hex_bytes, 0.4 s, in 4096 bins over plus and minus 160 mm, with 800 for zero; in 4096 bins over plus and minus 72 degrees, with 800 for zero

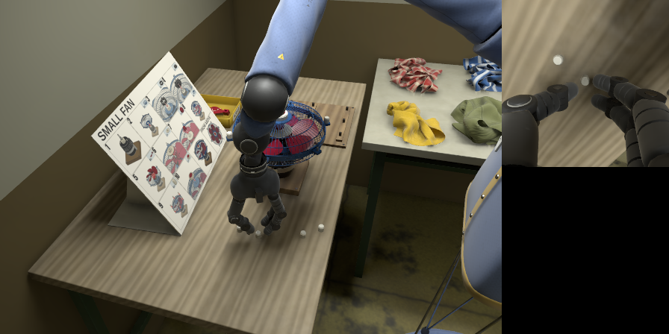R -14 746 708, 2 100 1, 98 -2 20, 18, tips 0 -21 176, 15 19 178, -15 19 178. Base. Camera 782, -3 62 78, 100 4 0

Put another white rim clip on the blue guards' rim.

7F380486B800800800E18800800800800800800800800800800800800
